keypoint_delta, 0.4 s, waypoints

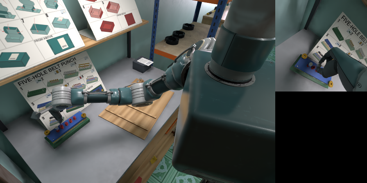R -364 617 493, 0 100 0, -79 0 62, 4, tips 15 32 124, 16 58 125, 7 45 63, -10 43 56, -22 42 51. Base. Camera 736, 2 66 75, 100 -3 0

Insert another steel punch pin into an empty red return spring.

R500509500496499503504499498t501513496i502487495m500500500r500500500l500500500 B500500500
